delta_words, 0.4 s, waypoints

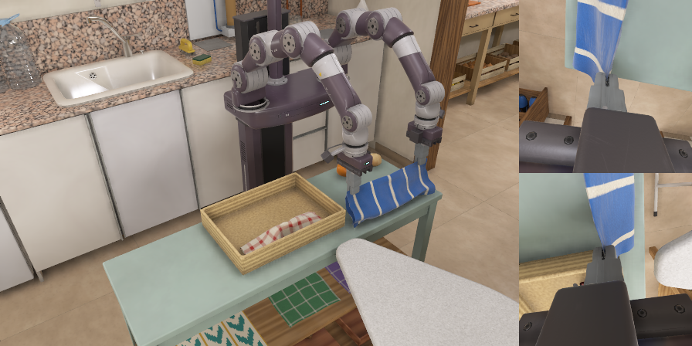R 237 735 1025, 3 100 -3, 53 -4 -85, 2. L 477 740 1174, 2 100 -3, -53 4 85, 2. Base. Camera 844, -3 55 84, 100 5 0

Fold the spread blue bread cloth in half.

R left 40 down 50 away 60 tipaway 0 close 2 L left 40 down 50 away 60 tipaway 1 close 2 B500501501
